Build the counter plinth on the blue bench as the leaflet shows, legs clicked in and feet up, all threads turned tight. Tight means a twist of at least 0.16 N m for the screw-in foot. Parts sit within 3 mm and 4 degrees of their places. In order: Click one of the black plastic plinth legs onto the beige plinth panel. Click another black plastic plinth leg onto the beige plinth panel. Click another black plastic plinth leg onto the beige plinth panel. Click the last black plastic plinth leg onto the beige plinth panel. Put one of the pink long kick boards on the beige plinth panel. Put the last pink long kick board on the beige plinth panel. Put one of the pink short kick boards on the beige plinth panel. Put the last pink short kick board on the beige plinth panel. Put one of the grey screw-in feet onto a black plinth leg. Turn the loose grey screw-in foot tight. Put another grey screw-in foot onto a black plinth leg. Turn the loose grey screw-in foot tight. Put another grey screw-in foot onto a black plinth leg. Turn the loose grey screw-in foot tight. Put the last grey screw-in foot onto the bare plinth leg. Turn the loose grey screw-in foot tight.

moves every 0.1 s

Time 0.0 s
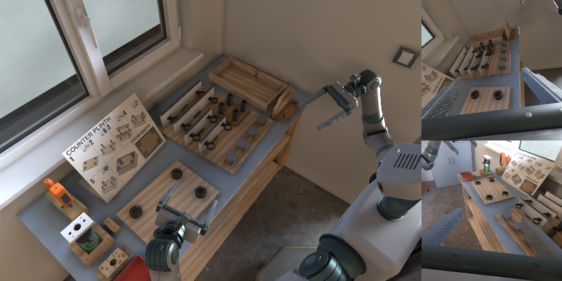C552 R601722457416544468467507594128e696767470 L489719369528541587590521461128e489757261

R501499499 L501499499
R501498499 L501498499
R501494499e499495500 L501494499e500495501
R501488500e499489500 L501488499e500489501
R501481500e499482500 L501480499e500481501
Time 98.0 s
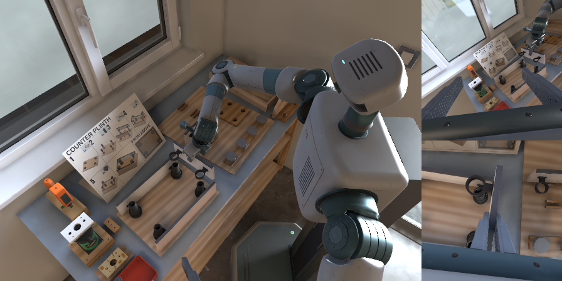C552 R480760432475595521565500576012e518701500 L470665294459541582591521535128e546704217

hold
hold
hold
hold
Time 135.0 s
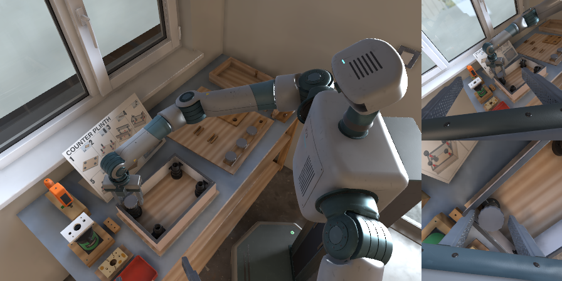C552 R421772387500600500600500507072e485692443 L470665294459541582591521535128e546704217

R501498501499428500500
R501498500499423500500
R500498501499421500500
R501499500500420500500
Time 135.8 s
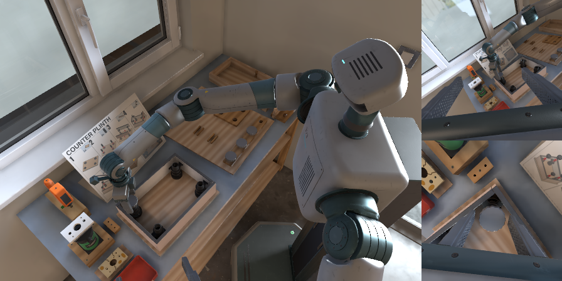C552 R421772387500600500482500598072e483688443 L470665294459541582591521535128e546704217

R502499501500421500500
R502499500500421500500
R502499500500421500500
R502498500499420500500
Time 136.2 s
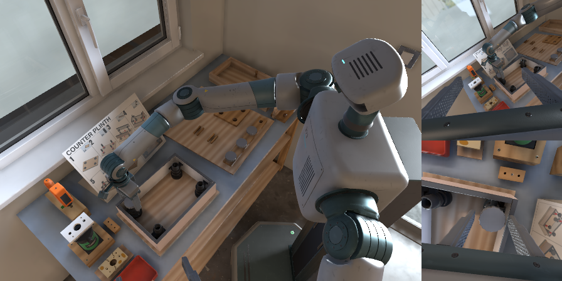C552 R421772386500600501414500552072e483686443 L470665294459541582591521535128e546704217

R502498501499420499500
R502499502499420500500
R502499501500420500500
R502499501500420500500
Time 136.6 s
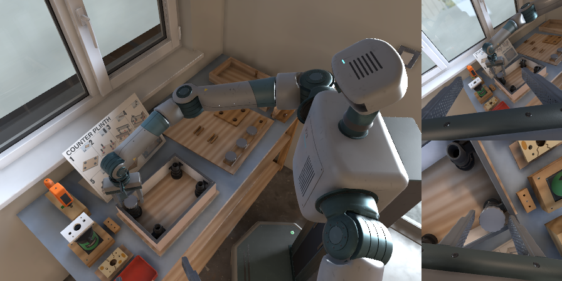C552 R422772387500600500405500469072e482685443 L470665294459541582591521535128e546704217

R502499501500420500500
R502499501500421499500
R501499502500421500479
R501499502500436500500
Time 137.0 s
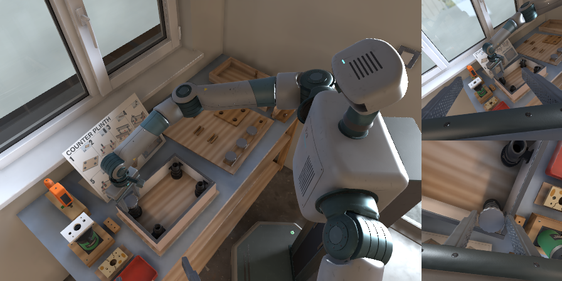C552 R422772387500600500452501412063e482683443 L470665294459541582591521535128e546704217

R501499502500458500500
R501499501
hold
R501499501500513500495
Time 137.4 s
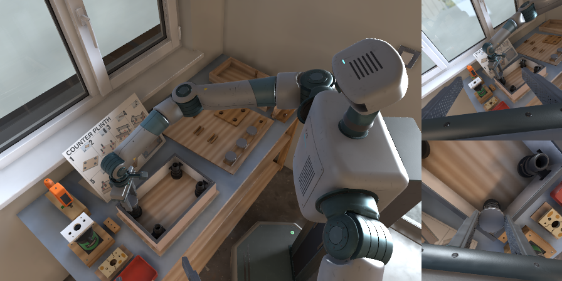C552 R422772387500600500486501401055e482683443 L470665294459541582591521535128e546704217

R501499500500537500500
R501499500500560500500
R501499500500572500500
R501499501500577500500
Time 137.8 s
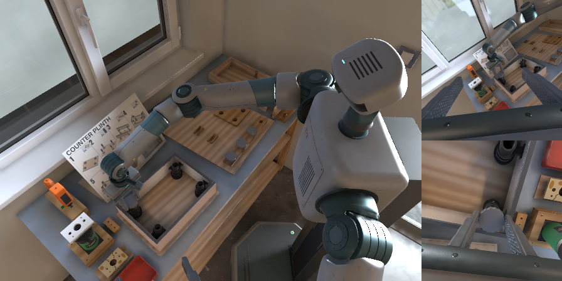C552 R422772386500600500433501426055e482684443 L470665294459541582591521535128e546704217

R501499501500579500500
R501499501500580500500
R501499502500580500500
R501499502501580500500
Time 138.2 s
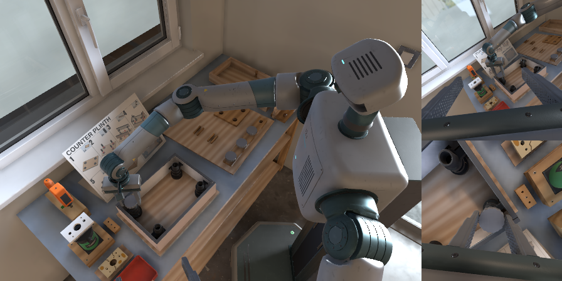C552 R421772386500600500400500502055e482685443 L470665294459541582591521535128e546704217

R502499502501580500500
R502499502501580500500
R502499502501580500500e503509496
R503499502500580500500
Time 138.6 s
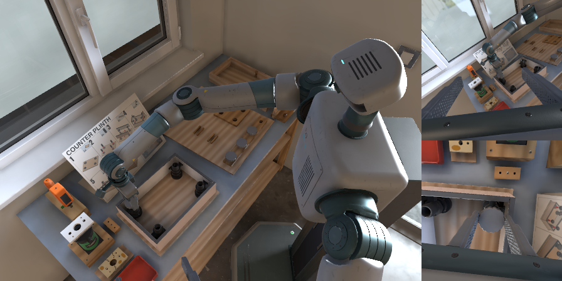C552 R421773386500600500436500577055e483686443 L470666294459541582591521535128e546703217

R503499502500580500500
R503499502501579500500
R504500502501579500500
R504500502501579500500
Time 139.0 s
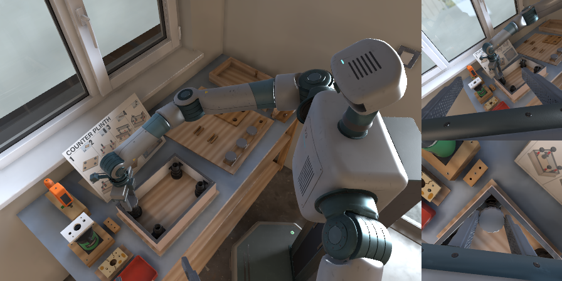C552 R421773387500600500516500599055e484689443 L470665294459541582591521535128e546704217

R504500501501580499500
R504500501501580499500
R504500501500580499500
R504500500500580499500
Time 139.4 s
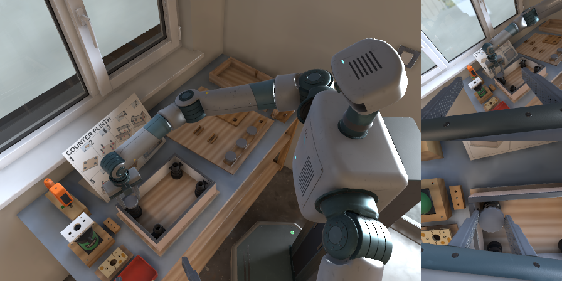C552 R421773387500600500585500552055e484691444 L470665294459541582591521535128e546704217

R504500500500579499500
R504500500500565499500
R503499499500542499500
hold
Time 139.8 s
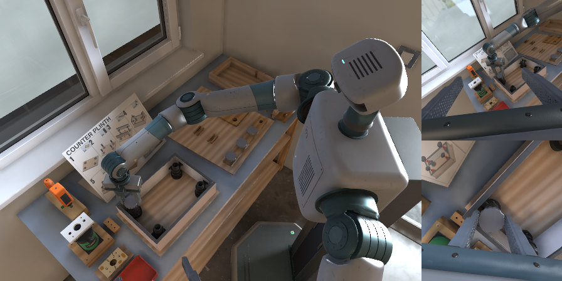C552 R421773387500600500599500489055e485694443 L470665294459541582591521535128e546704217

hold
hold
hold
R502499499500499499517
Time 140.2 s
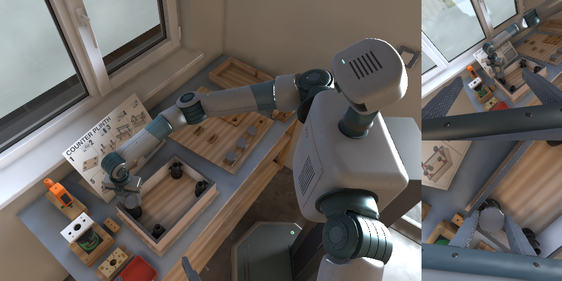C552 R421773387500600500599500486055e485694443 L470665294459541582591521535128e546704217

hold
hold
R502499501500500500500
hold
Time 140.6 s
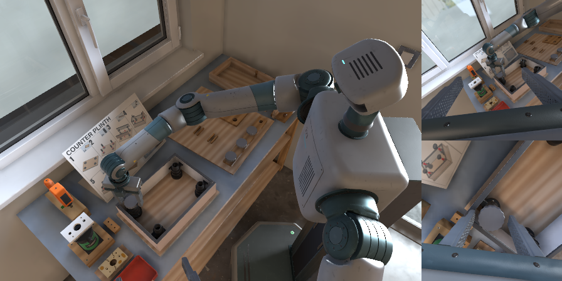C552 R421773387500600500599500486072e485694442 L470665294459541582591521535128e546704217

R502499502500485500500
R501499501500462500500
R501499501500441500500
R500499500499429500500
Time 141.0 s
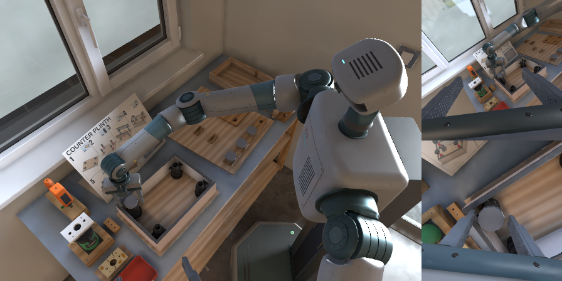C552 R421773387500600501597499525072e485693443 L470665294459541582591521535128e546704217

R501499501499424500500
R501499501499422500500
R501498501500421500500
R501498500500421500500
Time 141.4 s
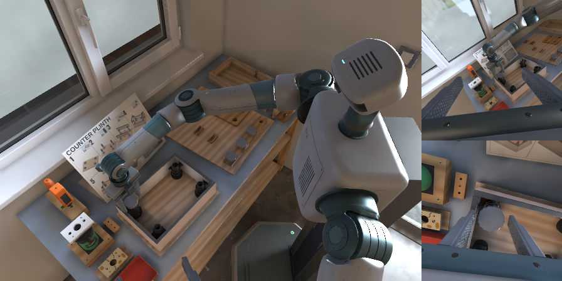C552 R421773387500600500546499589072e484690443 L470665294459541582591521535128e546704217

R501498500500421500500
R501499500499422500500
R501499500499422500500
R501499501499422500500
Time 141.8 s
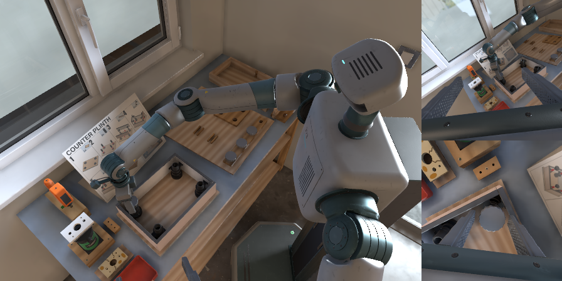C552 R421773387500600500475500597072e483688443 L470665294459541582591521535128e546704217

R501499500499421500500
R502499500500421500500
R502499501500421500500
R502499501500421500500
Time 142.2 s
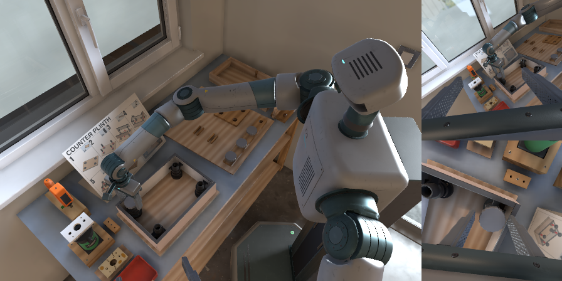C552 R421773387500600500411500545072e483687443 L470665294459541582591521535128e546704217

R502498501500422500500
R502499501500422500500
R502498501500422500500
R502499501500421499500
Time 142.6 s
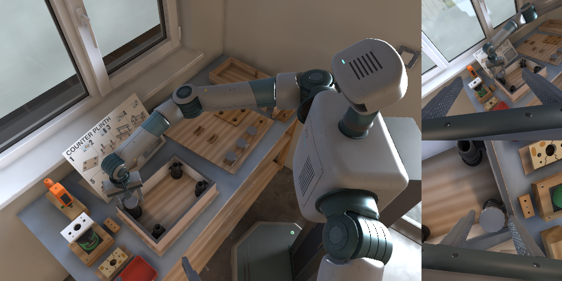C552 R422773387500600500407500464072e483685443 L470665294459541582591521535128e546704217

R502499502500421499500
R502499501500421499500
R501499502499421500500
R501499502499421500500
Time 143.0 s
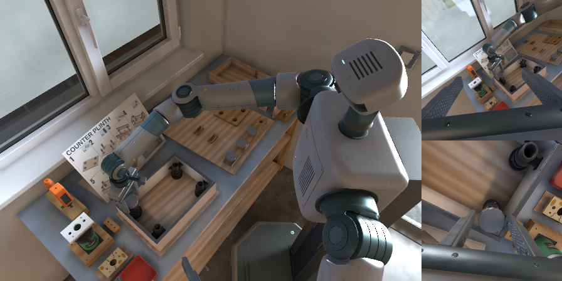C552 R422773387500600500476500403072e482684443 L470665294459541582591521535128e546704217

R501499502499422500500
R501498501500422500500
R501498501500436500500
R501499501500459500500
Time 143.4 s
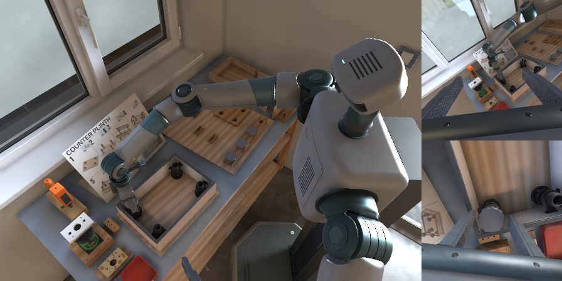C552 R422773387500600500551500414072e482683443 L470665294459541582591521535128e546704217

R501499501500480500500
hold
R502499501
hold
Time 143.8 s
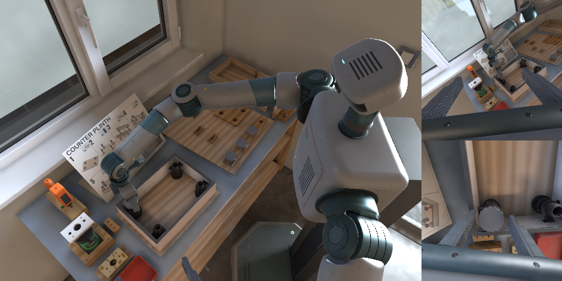C552 R422773387501600500560500420072e482683443 L470665294459541582591521535128e546704217

R502499501500500500479
hold
hold
hold
hold
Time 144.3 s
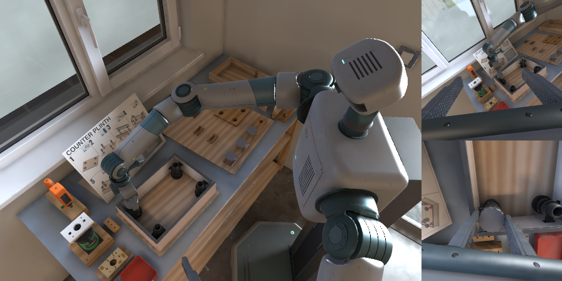C552 R422773387500600500560500420055e482683443 L470665294459541582591521535128e546704217

R502499500500515500495
R502499500500537500500
R502500500500558500500
R502500500500570500500
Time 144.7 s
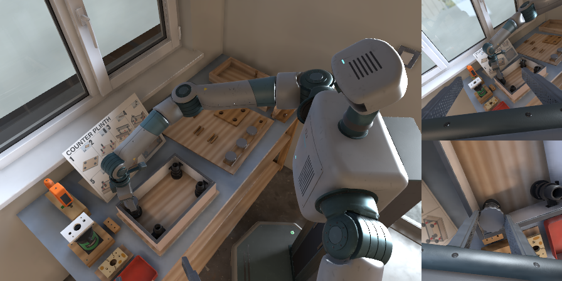C552 R422773387500600500535500406055e482683443 L470665294459541582591521535128e546704217

R502500500500575500500
R501500500500576500500
R501500500501577500500
R501500501501577500500
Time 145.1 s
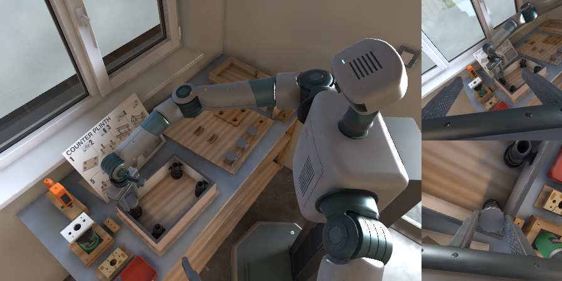C552 R422773387500600500448500415055e482684443 L470665294459541582591521535128e546704217

R501500501501577500500
R501500501501578500500
R501500501501580500500
R501500502501581500500
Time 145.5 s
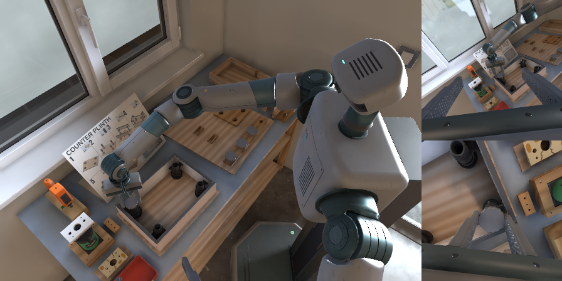C552 R421773386500600500402500482055e482685443 L470665294459541582591521535128e546704217

R502500502500581500500
R502500502500581500500
R502500502500581499500
R502500502500581499500
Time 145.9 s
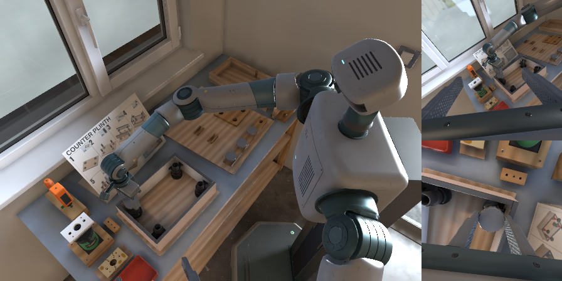C552 R421773386500600500423500564055e483687443 L470665294459541582591521535128e546704217

R502500502500581499500
R503500502500581500500
R503500502500581500500
R503500502500581500500
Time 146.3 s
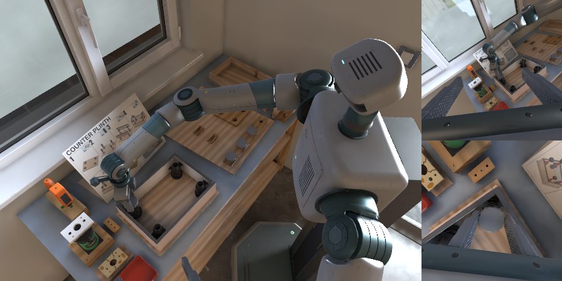C552 R421774387500600500499500600055e483688443 L470665294459541582591521535128e546704217

R503500502500581499500
R503500501500581499500
R503500501500578500500e503512494
R503500501500570500500
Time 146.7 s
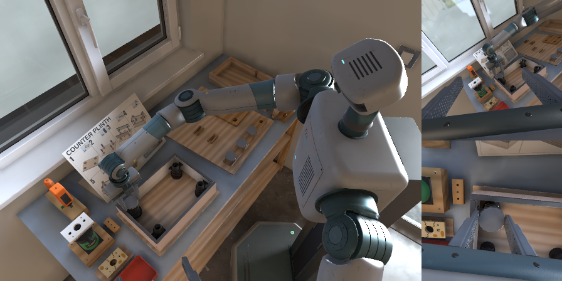C552 R421774387500600500575500566055e484691443 L470665294459541582591521535128e546704217

R503500501500562500500
R503499501500556500500
R503499501500549500500
R503499500500534500500
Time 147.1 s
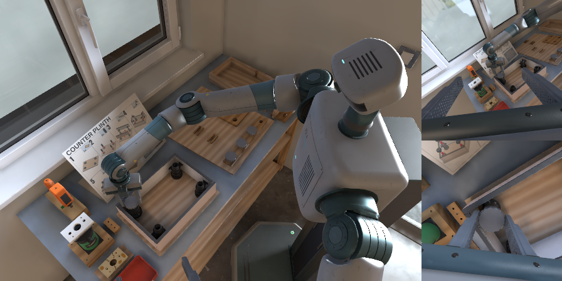C552 R421774387500600500599500514055e485693443 L470665294459541582591521535128e546704217

hold
hold
R502499502
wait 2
R502499501500500500500
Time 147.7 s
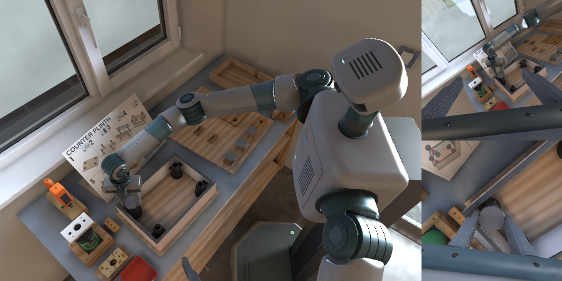C552 R421774387500600500600500504054e485694443 L470665294459541582591521535128e546703217

hold
hold
hold
R502499501500500500524
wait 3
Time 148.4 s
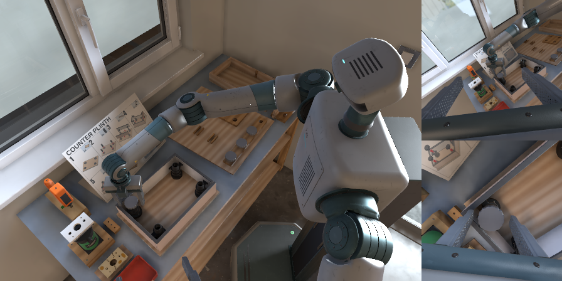C552 R422774387500600500600500504078e485694443 L470665294459541582591521535128e546703217

R500497501
R501490502
R503481504
R513471515500497500500
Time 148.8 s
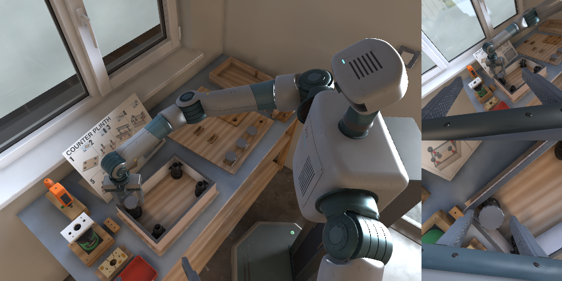C552 R421772387500600500600500504078e485693444 L470665294459541582591521535128e546703217

R525468528500494500500
R540474544500487500500
R552484556500481499500
R559493564500474499500
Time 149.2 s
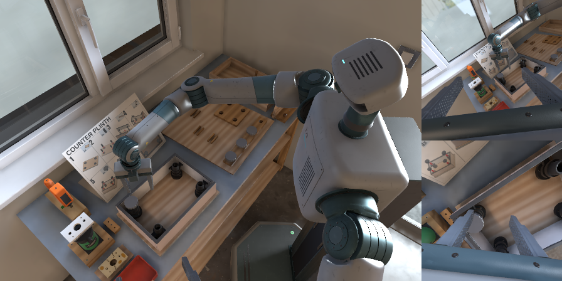C552 R431764397499600500599501515078e488690461 L470665294459541582591521535128e546704217

R563498566500469499500
R565499566500466499500
R566500565500465498500
R567500565500465498500
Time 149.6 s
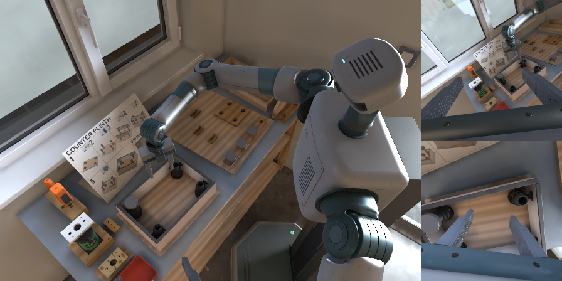C552 R452763420499600500586501551078e501689486 L470665294459541582591521535128e546704217

R567500564500464498500
R568500563500464499500
R569500562500464499500
R570500561500464499500e564481557
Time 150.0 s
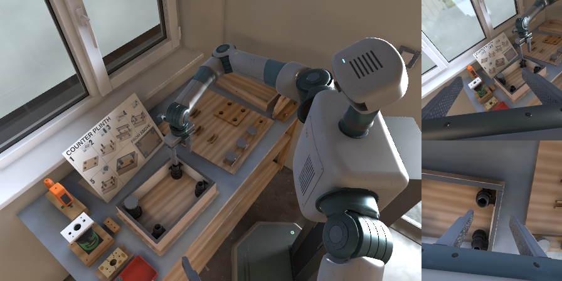C552 R472763439499600500561501579078e518686507 L470665294459541582591521535128e546704217

R570499560500464499500e567477553
R571499558500464499500
R572499557500464499500
R574499555500465499500
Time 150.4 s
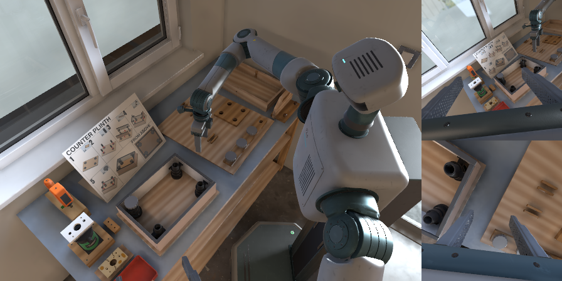C552 R494763457499600500526500597078e540679523 L470665294459541582591521535128e546704217

R574499554500465499500
R575499553500465499500
R575500551500465499500
R575502550500465499500
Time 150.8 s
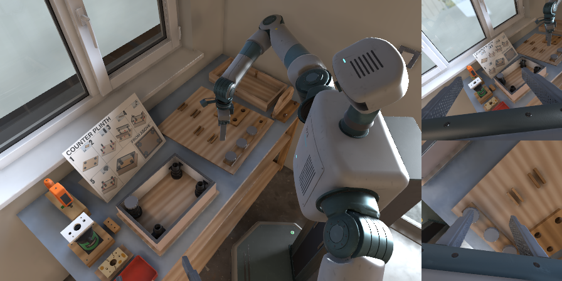C552 R517763474499600500489500599078e567670533 L470665295459541582591521535128e546704217

R575506549501465499500
R573516547501466499500
R569527544500469500500
R564536540500476500500e547473497
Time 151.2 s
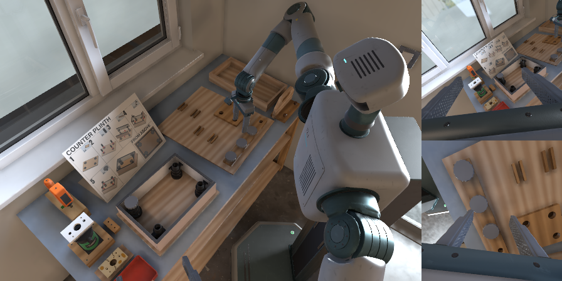C552 R539769488500600500455500589078e592658535 L470665294459541582591521535128e546704217

R557540535500482500500e533481497
R546535527
R534527520
R521516512
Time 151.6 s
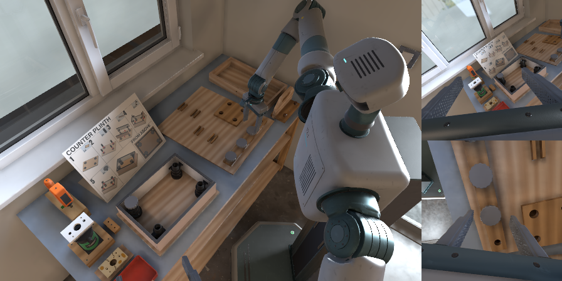C552 R553780497500600500444500583078e600653534 L470665295459541582591521535128e546704217

hold
hold
hold
hold
R501506500500499500500
